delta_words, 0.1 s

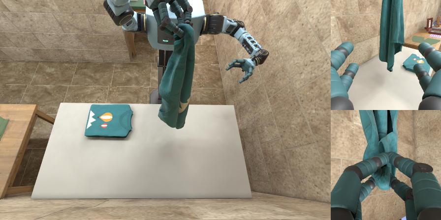R 51 286 356, 51 62 -60, 76 0 65, 0, tips 19 -1 130, 19 7 133, -19 4 132, -19 -14 132. L 421 686 538, -81 -3 -58, -58 0 81, 90, tips 19 53 131, 19 -53 131, -19 -52 132, -19 53 131. Base. Camera 1226, 3 91 40, 100 -3 0

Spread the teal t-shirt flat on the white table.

R up 1 tipaway 0t500536466i500450439m500451438r500553444 L right 0 open 1t500500500i500500500m500500500r500500500 B500500500
